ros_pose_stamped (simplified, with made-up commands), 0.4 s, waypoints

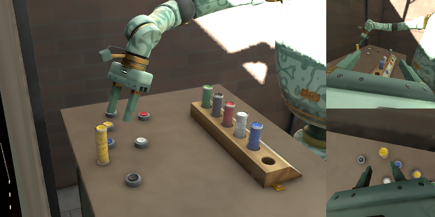R 652 -239 139, 41 7 -91, 16 -99 0, 52. L 381 201 269, 14 -99 -7, -99 -13 -10, 110. Base. Camera 1056 435 562, -56 -69 -46, -78 62 2
right_pose: {position: {x: 0.6520, y: -0.2394, z: 0.1393}, orientation: {x: -0.973, y: -0.078, z: -0.215, w: 0.019}}
right_gripper: {position: 0.0518}
left_pose: {position: {x: 0.3809, y: 0.2011, z: 0.2694}, orientation: {x: 0.527, y: -0.508, z: 0.537, w: 0.420}}
left_gripper: {position: 0.1100}
base: {forward: 0.0000, left: 0.0000, turn_left: 0.000}

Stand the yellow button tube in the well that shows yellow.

right_pose: {position: {x: 0.6821, y: -0.2518, z: 0.1364}, orientation: {x: -0.973, y: -0.064, z: -0.223, w: 0.015}}
left_pose: {position: {x: 0.3807, y: 0.2012, z: 0.2694}, orientation: {x: 0.527, y: -0.508, z: 0.537, w: 0.421}}
base: {forward: 0.0001, left: 0.0001, turn_left: 0.000}
